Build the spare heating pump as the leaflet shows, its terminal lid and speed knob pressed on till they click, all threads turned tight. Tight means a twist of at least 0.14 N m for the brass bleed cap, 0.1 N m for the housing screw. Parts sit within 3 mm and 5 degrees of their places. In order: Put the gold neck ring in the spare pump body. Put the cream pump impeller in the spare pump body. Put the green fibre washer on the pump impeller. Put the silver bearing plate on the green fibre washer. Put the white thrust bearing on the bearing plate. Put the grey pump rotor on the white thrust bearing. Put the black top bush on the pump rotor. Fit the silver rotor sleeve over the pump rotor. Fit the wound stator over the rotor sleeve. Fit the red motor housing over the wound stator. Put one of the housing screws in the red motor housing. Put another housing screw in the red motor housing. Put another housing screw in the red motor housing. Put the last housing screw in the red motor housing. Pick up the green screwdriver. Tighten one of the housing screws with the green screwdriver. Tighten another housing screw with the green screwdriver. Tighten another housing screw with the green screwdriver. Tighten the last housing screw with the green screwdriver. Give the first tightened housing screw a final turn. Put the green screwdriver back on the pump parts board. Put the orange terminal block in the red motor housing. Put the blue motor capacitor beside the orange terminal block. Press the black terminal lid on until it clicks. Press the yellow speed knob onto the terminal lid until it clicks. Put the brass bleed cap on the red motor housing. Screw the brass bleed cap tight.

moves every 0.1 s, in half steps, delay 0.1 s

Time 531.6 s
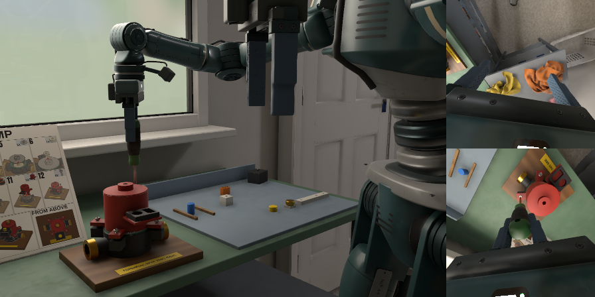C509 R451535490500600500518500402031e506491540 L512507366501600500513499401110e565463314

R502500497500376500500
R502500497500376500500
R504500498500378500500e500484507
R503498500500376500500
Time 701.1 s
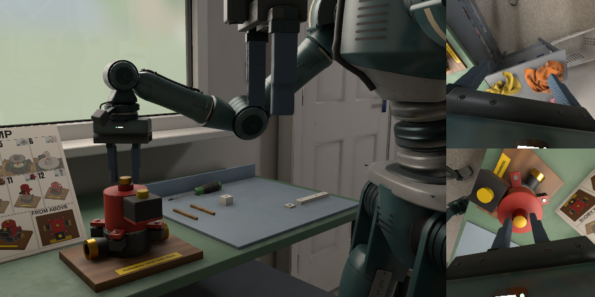C509 R450555475501600500400501493035e514523505 L512507366500600499513499401110e564463314

R500500500498378499500
R500500500501378498500e483476537
R500500500500380500500
R500500500498380499500
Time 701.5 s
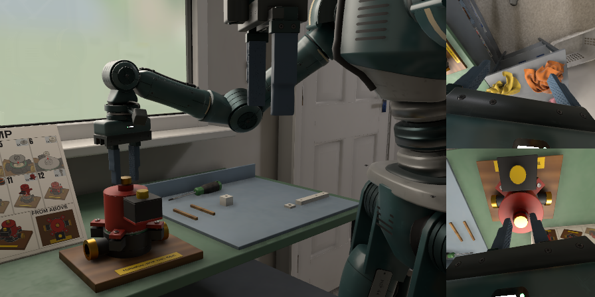C509 R450555474501600501443501418035e511519512 L512507366501600500513499401110e564463314

R500500500498378499500
R500500500501378498500
R500500500500380500500
R500500500498380499500
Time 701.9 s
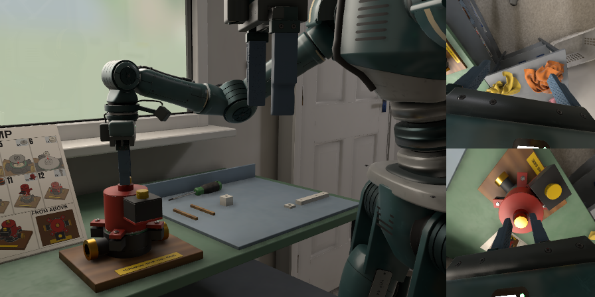C509 R450555474501600501527501404035e508515518 L512507366500600500513499401110e564463314

R500500500498378499500
R500500500500378500500
R500500500500380500500
R501498498500380500500
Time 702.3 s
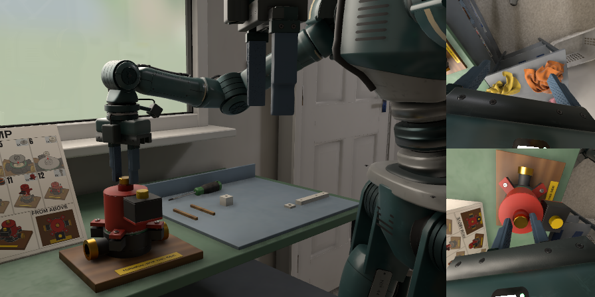C509 R450555474501600501592499461035e507510522 L512507366500600500513499401110e564463314

R500498500500380500500
R500500500500380500500
R500500500501378498500
R500500500500378500500
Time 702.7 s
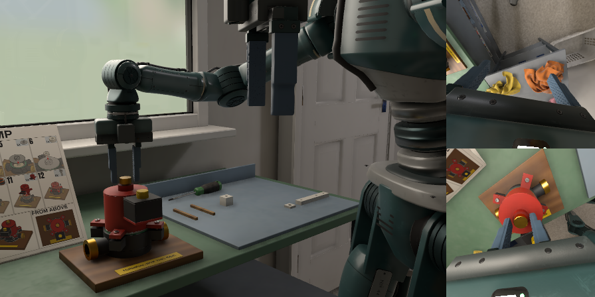C509 R450555474500600500589499545035e505506525 L512507366500600500513499401110e564463314

R500500500498380499500
R500500500498378499500
R500500500500378500500
R500500500500380500500
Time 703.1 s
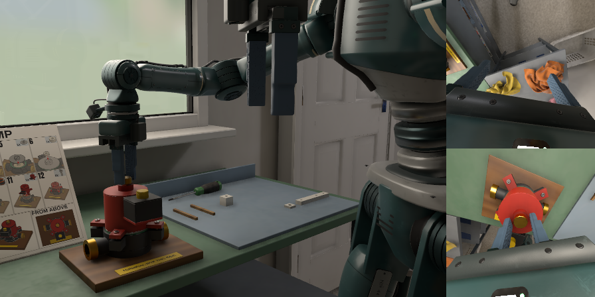C509 R450555474501600500520500598035e504503527 L512507366500600500513499401110e564463314

R500500500500388500500
R500500500500428500500
R500500500500472500500
hold
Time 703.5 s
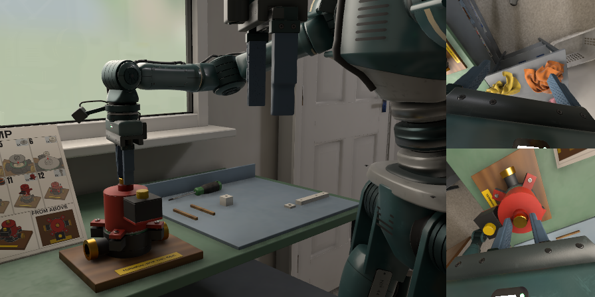C509 R450555474501600500449500586035e503500528 L512507366500600500513499401110e564463314

R500500500
R500500500500510500482
R500500500500550500500
R501500498500592500500e502506497
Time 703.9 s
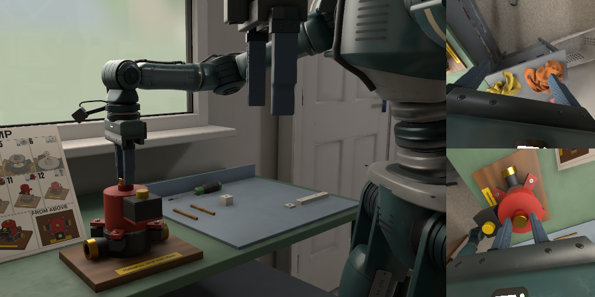C509 R450555475501600500449500586031e503500528 L512507366501600500513499401110e564463314

R500500500500616500500
R500500500500620500500
R499500502502622501500
R499500502502620501490
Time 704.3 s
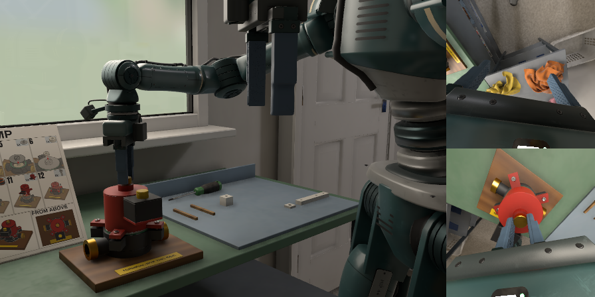C509 R450555474501600500523500597025e504502527 L512507366501600500513499401110e564463314

R499500502502622501500
R499500502502622501500
R499500502502622501500
R499500502502622501500
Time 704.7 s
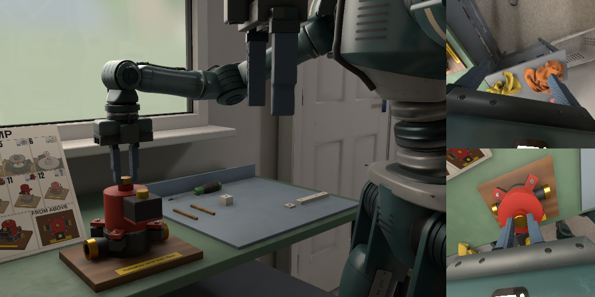C509 R450555474501600500590499544025e505506525 L512507366501600500513499401110e565463314

R499500502502622501500
R499500502500620500500
R500500503502620501500
R500500503502620501500
